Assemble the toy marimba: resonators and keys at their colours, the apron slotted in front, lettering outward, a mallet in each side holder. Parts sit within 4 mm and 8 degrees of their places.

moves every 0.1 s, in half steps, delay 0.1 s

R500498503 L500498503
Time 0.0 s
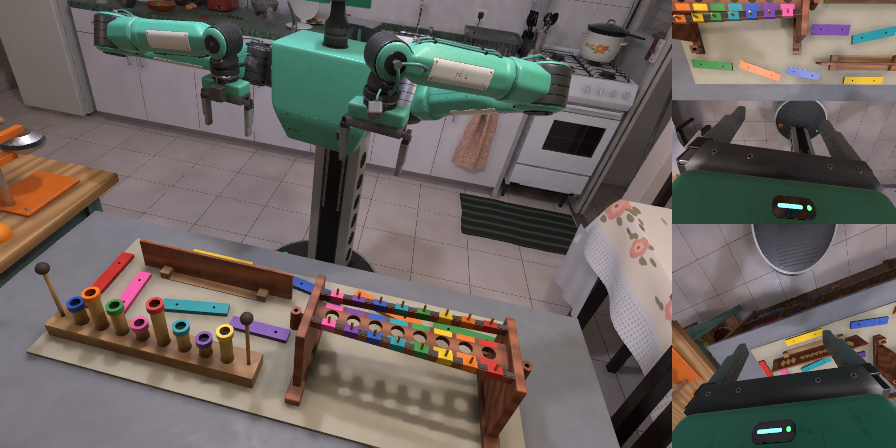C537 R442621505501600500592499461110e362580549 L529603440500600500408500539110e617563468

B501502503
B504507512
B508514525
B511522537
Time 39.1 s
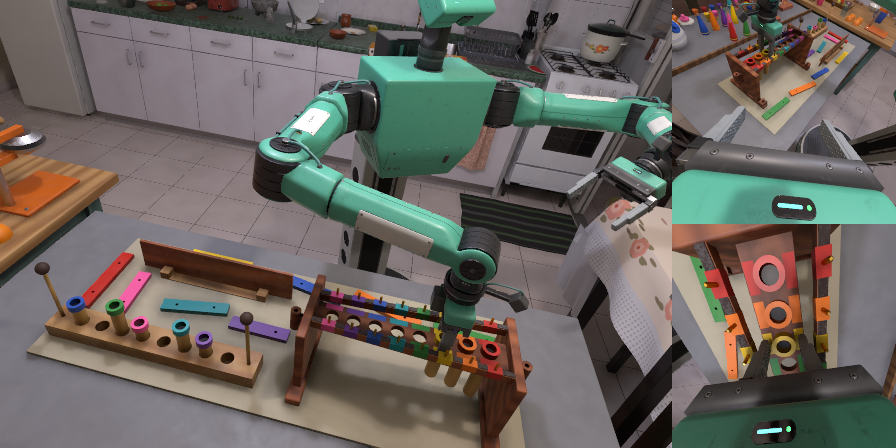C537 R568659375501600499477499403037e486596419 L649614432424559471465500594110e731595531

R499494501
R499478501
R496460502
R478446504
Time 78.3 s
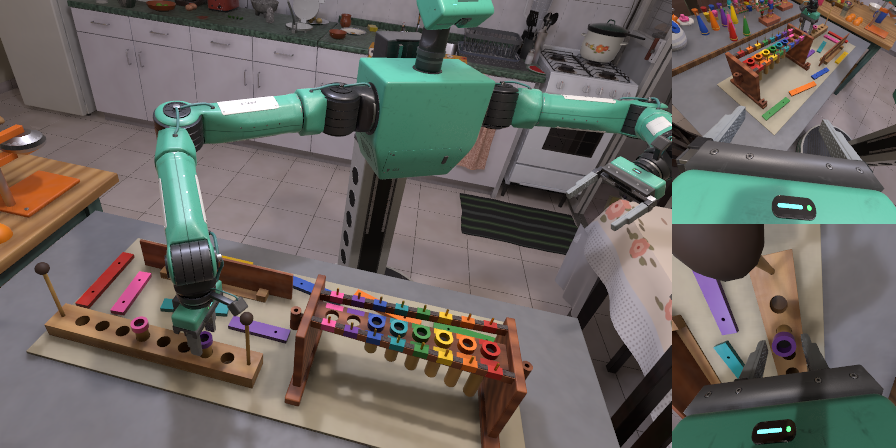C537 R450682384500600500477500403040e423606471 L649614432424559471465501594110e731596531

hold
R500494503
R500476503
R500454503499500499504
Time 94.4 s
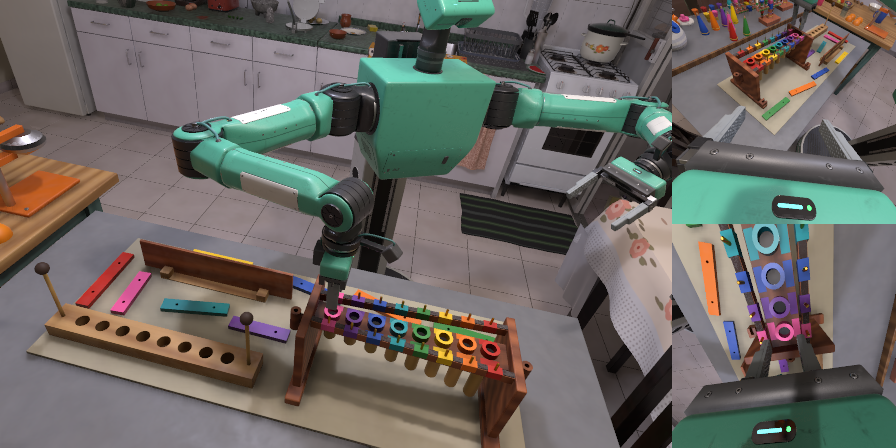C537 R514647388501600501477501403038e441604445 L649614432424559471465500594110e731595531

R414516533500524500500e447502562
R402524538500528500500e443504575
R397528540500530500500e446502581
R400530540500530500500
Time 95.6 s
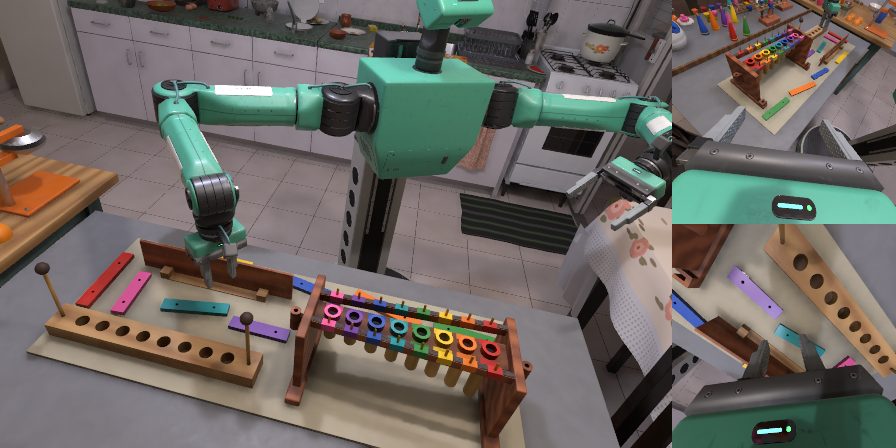C537 R452664411501600500421501438044e415602496 L649614432424559471465501594110e731595531

R402532538500532500500e493498556
R402532538499532501500
R403534539499534501500
R404534538501534501500
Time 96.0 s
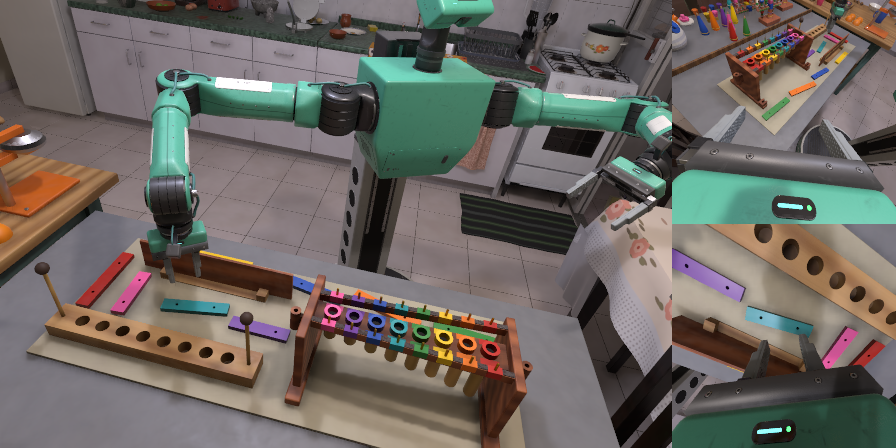C537 R430672419501600500408501460044e413600509 L649614432424559471465500594110e731595531

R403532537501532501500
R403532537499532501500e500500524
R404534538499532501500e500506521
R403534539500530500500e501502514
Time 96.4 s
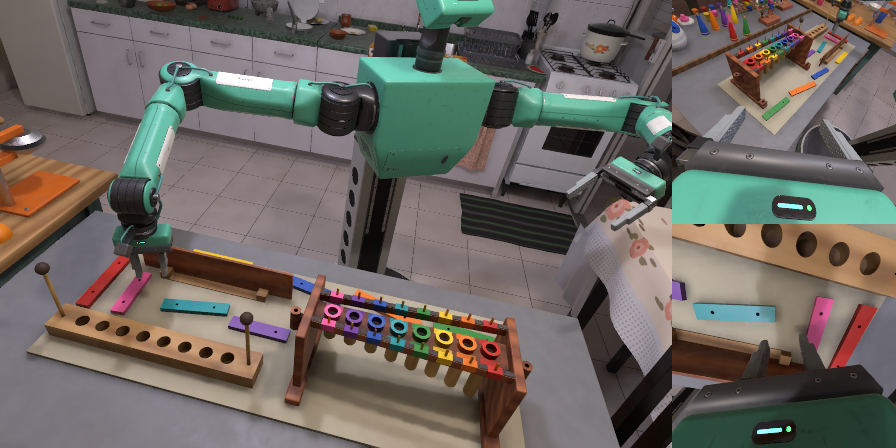C537 R408680427501600500401501485044e413598516 L649614432424559471465500594110e731595531

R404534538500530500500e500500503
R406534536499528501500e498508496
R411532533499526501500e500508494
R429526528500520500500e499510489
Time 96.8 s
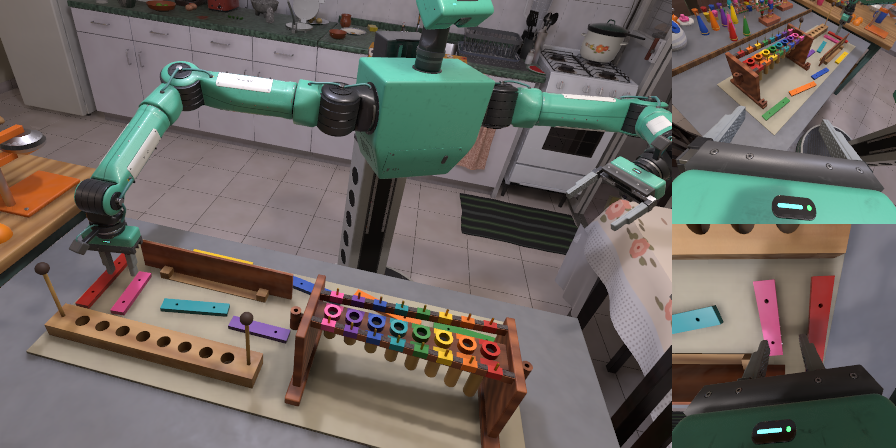C537 R386688436501600499400501508044e413599518 L649614432424559471465501594110e731595531

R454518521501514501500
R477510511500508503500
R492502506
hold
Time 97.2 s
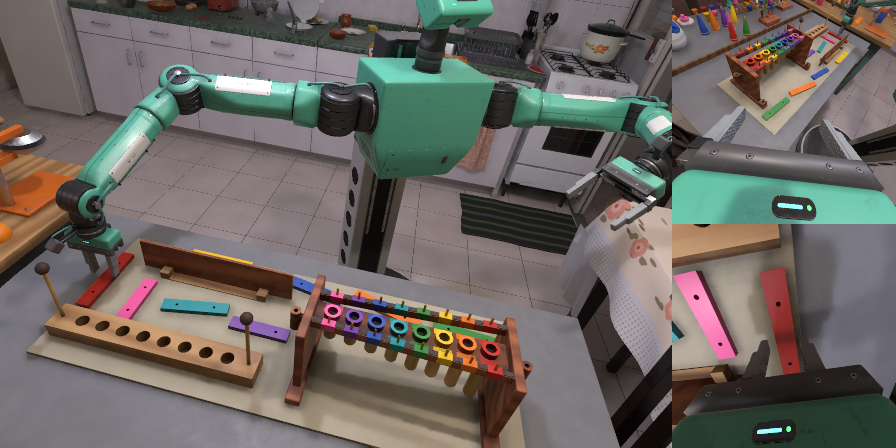C537 R375693440501600499402501520044e413601516 L649614432424559471465500594110e731595531

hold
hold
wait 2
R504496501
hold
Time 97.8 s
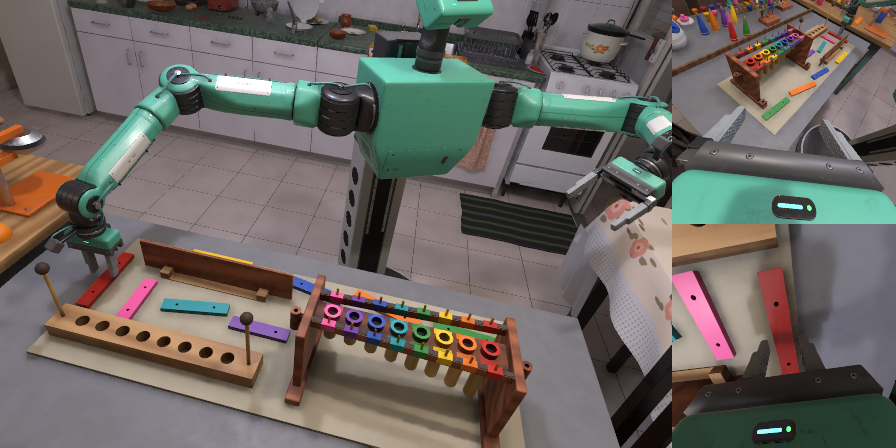C537 R375693440500600499402500520044e413601516 L649614432424559471465500594110e731595531

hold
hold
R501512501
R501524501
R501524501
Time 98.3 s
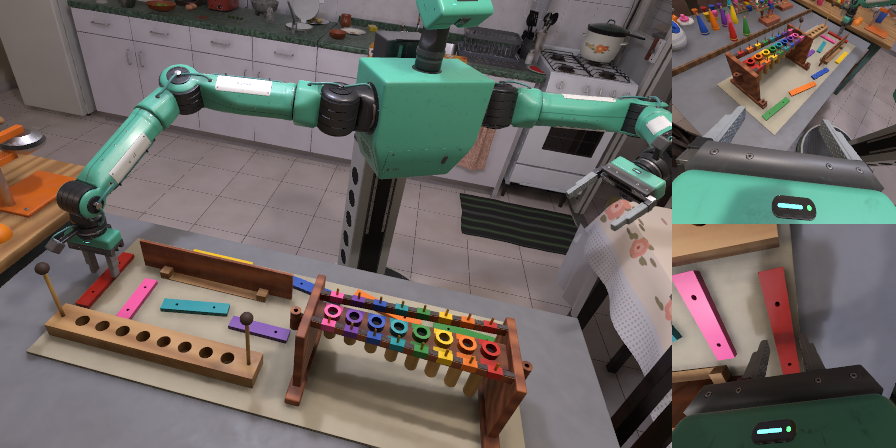C537 R375694440500600499402500520044e413601516 L649614432424559471465501594110e731595531

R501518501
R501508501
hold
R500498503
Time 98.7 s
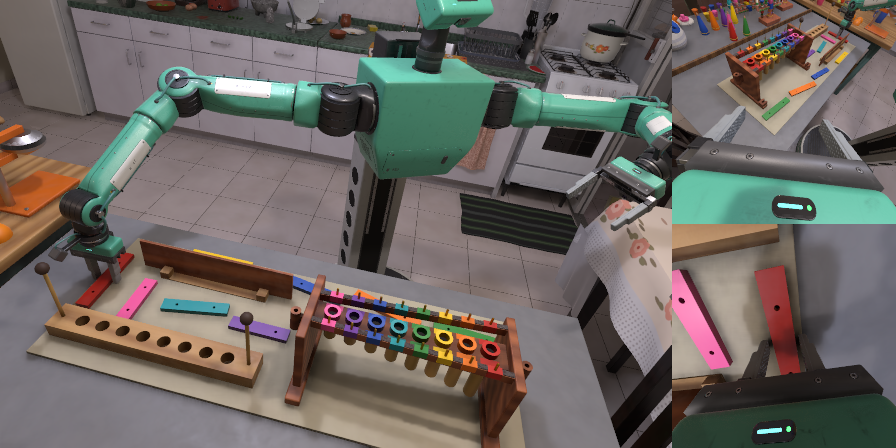C537 R375699440500600500402500520044e413601513 L649614432424559471465500594110e731595531

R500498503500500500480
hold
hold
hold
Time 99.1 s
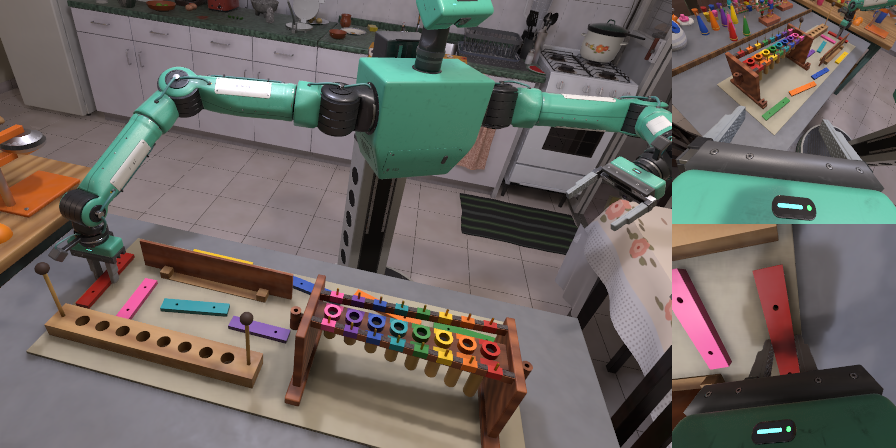C537 R375699440500600500402500520031e413602513 L649614432424559471465500594110e731595531

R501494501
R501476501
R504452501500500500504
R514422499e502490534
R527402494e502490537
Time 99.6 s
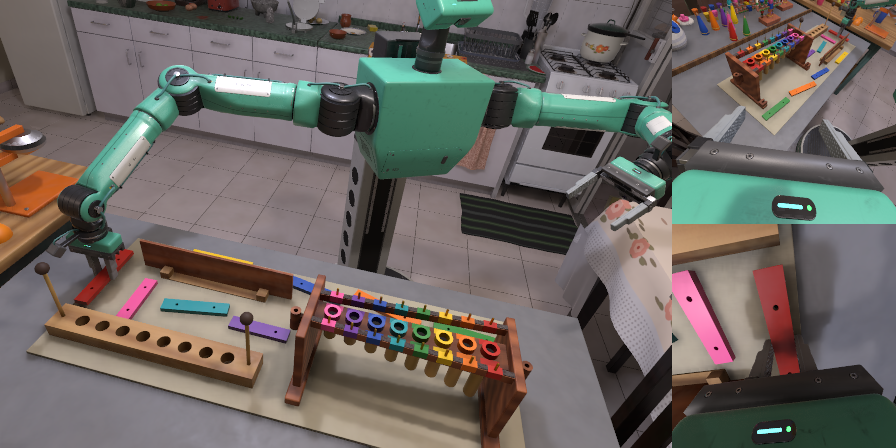C537 R375694440500600500402500520031e413600516 L649614432424559471465500594110e731595531

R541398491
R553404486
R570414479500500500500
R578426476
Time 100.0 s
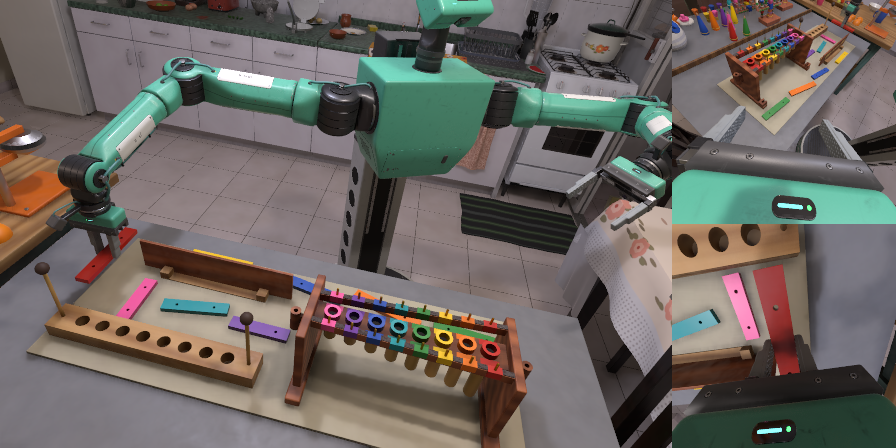C537 R384673437500600499402500520031e414597523 L649614432424559471465501594110e731595531

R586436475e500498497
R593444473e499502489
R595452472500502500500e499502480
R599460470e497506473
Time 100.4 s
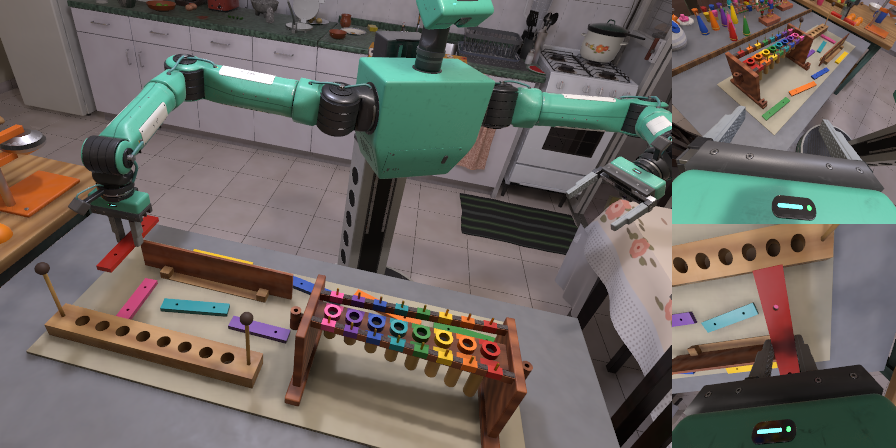C537 R402659431500600499402500520031e414595523 L649614432424559471465501594110e731595531

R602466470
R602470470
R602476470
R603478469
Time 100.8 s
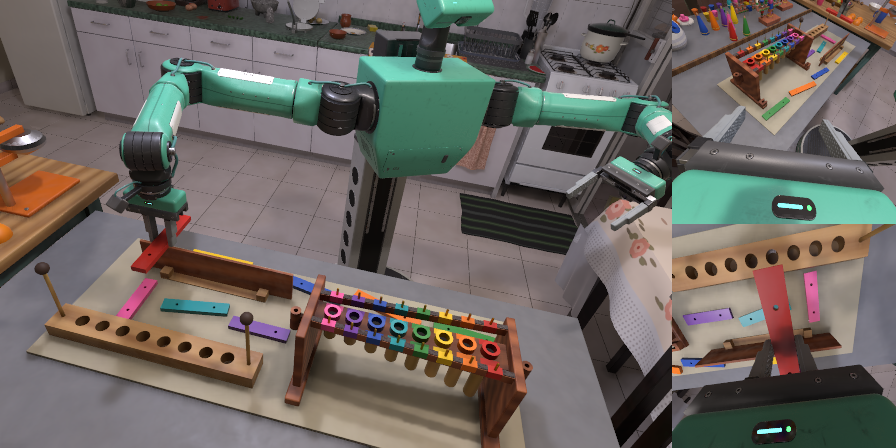C537 R424651424500600499402500521031e413596516 L649614432424559471465500594110e731595531

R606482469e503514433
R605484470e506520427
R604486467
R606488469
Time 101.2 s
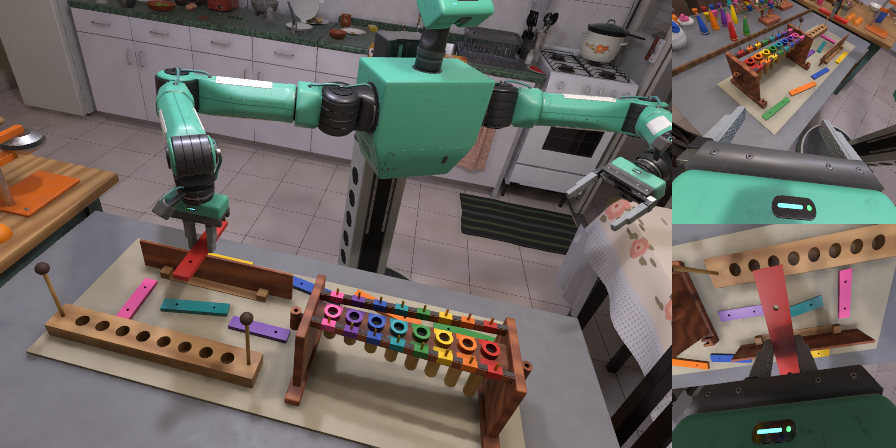C537 R448647416500600500402500521031e414599503 L649614432424559471465500594110e731595531

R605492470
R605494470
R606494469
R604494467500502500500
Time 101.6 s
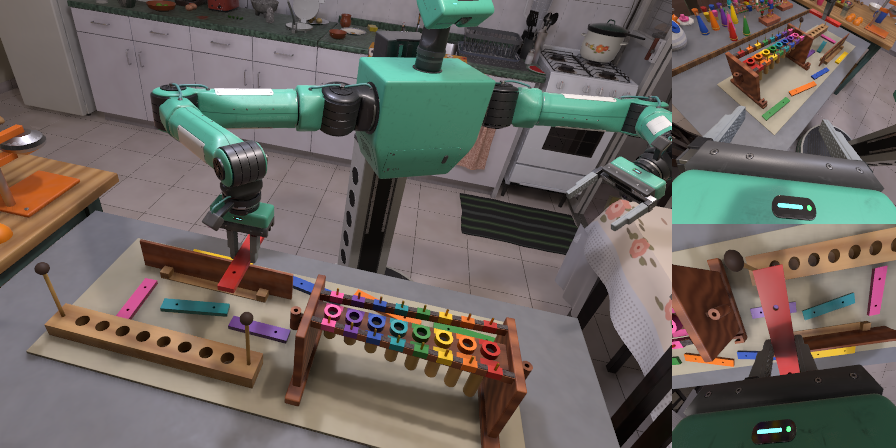C537 R471646409500600500402500521031e418602484 L649614432424559471465500594110e731595531

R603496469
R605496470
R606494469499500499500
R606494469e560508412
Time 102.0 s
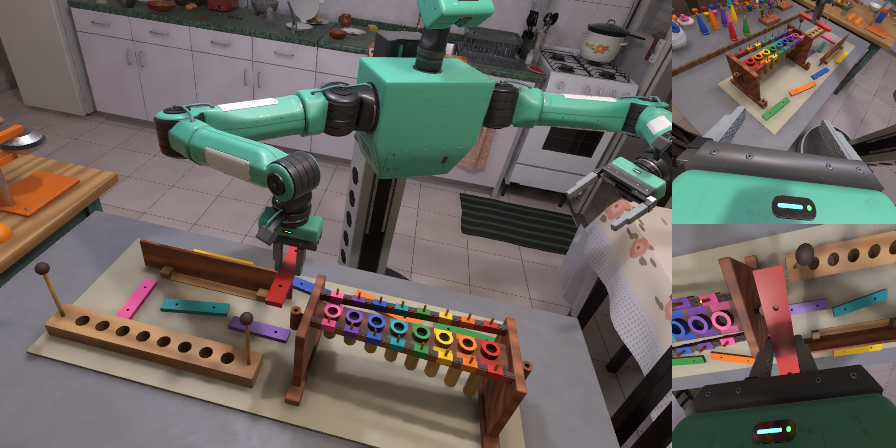C537 R494645401500600500402500522031e427606463 L649614432424559471465500594110e731595531

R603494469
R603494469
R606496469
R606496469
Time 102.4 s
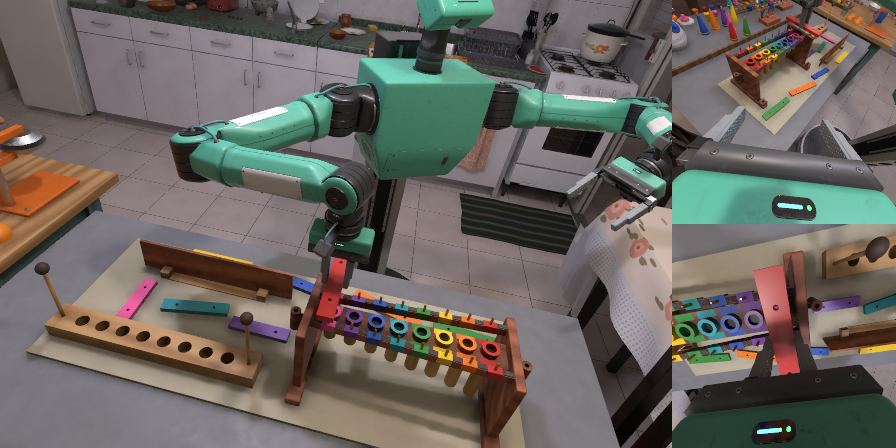C537 R518644393500600500402500522031e442608444 L649614432424559471465500594110e731595531

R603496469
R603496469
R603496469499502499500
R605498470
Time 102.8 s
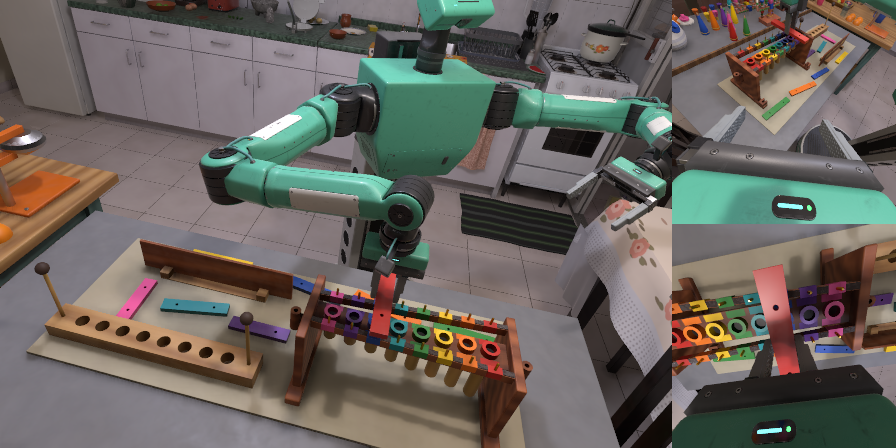C537 R541644386500600500402500522031e462609429 L649614432424559471465500594110e731595531

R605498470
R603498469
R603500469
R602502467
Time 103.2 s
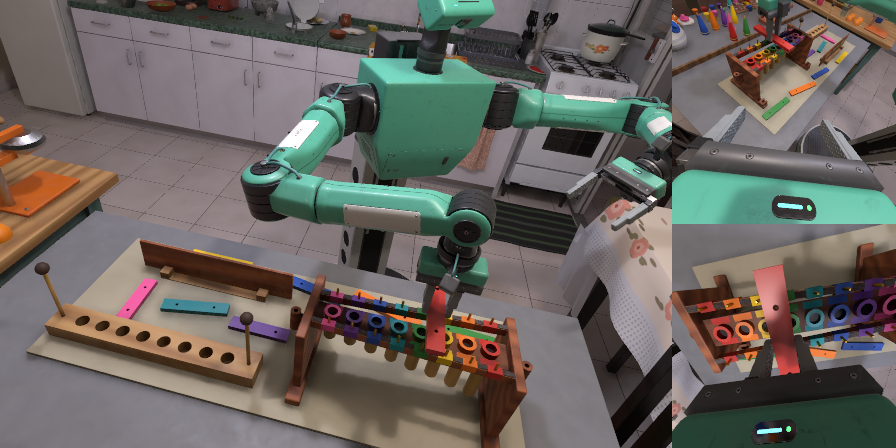C537 R564644378500600500403500523031e484609419 L649614432424559471465500594110e731595531

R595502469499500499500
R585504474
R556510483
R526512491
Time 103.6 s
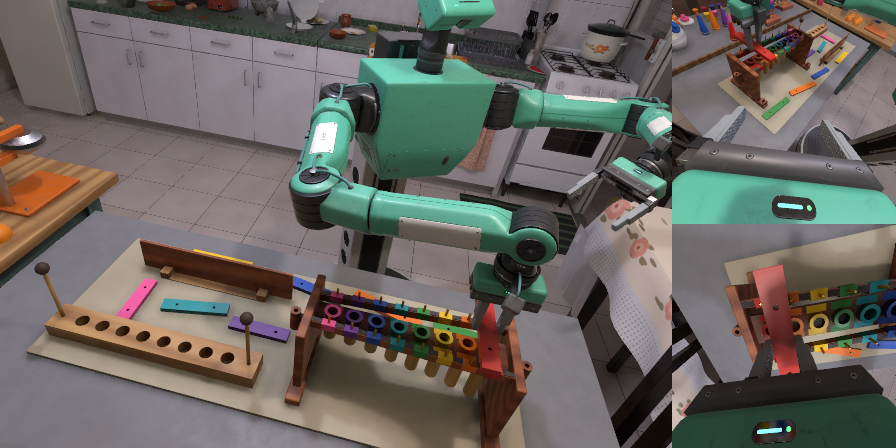C537 R586645371500600501403500523031e506607415 L649614432424559471465500594110e731595531

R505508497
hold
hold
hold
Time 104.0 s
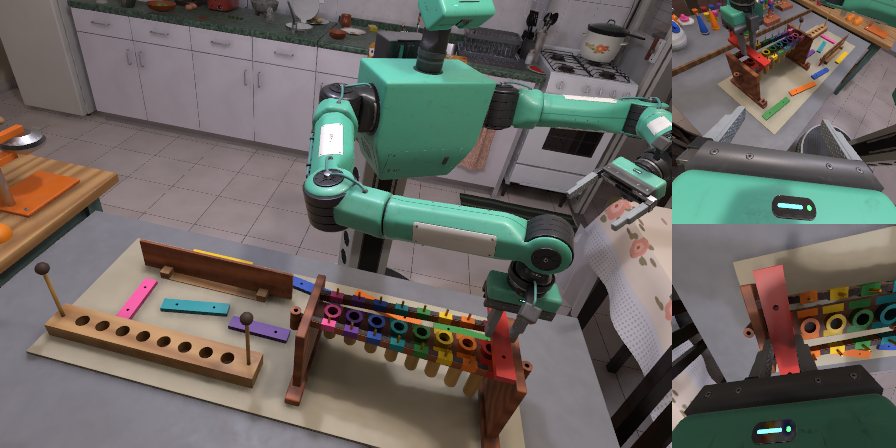C537 R590647370500600500403501523031e510608415 L649614432424559471465501594110e731595531

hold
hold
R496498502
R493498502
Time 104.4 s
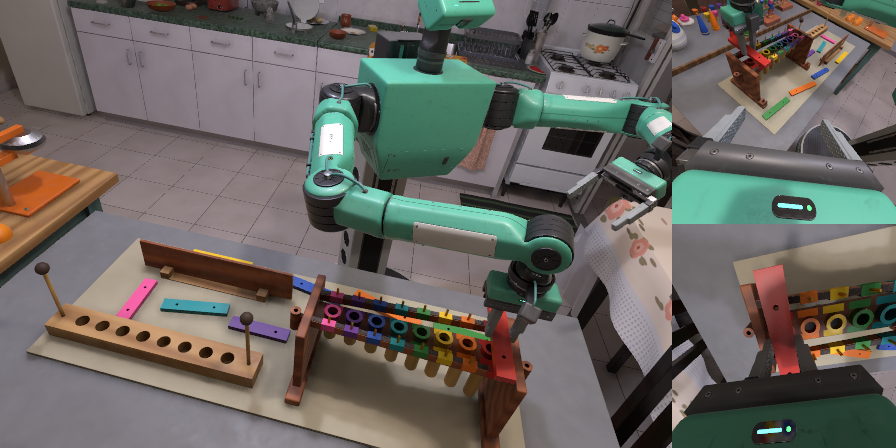C537 R590647370500600500403500523031e510608415 L649614432424558471465500594110e731595532

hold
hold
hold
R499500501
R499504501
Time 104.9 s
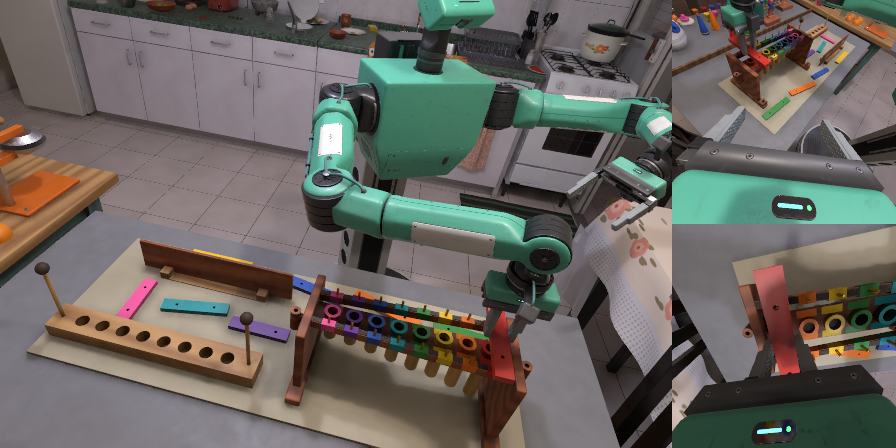C537 R590647370500600500403501523031e509608415 L649614432424558471465500594110e731595532

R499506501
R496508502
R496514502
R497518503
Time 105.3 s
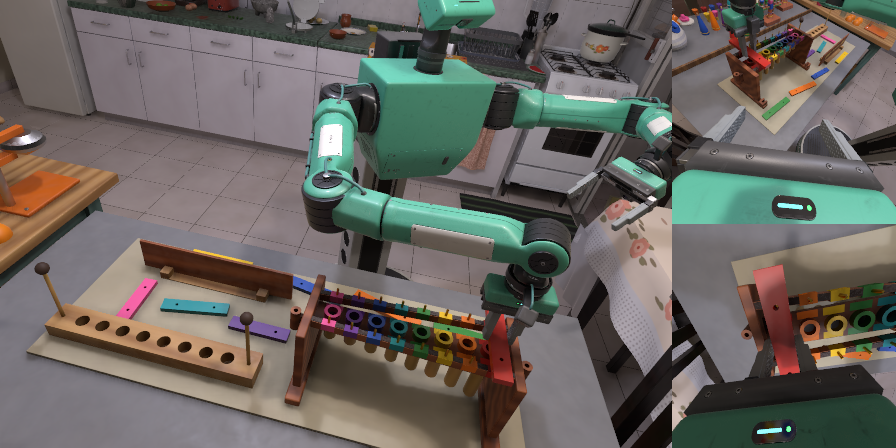C537 R590649370500600500403500523031e509609415 L649614432424558471465500594110e731595531

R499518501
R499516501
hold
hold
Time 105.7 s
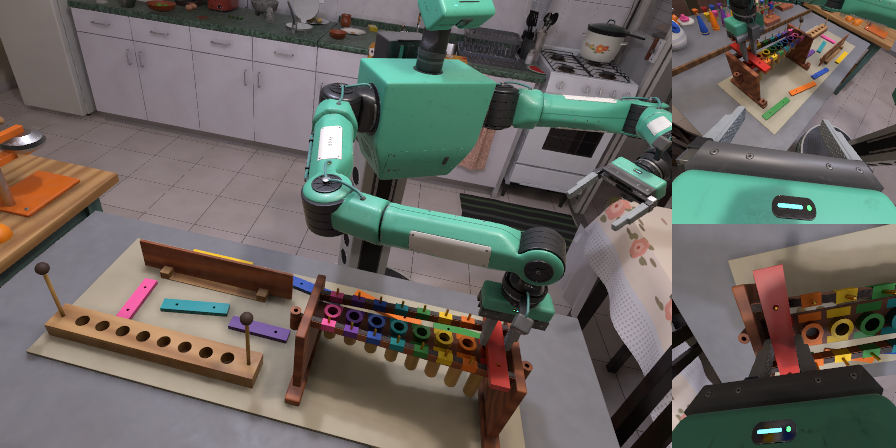C537 R590654370500600500403500523031e509611415 L649614432424559471465500594110e731595531

hold
R497498500500500500510
R497498500500500500504
R497490503
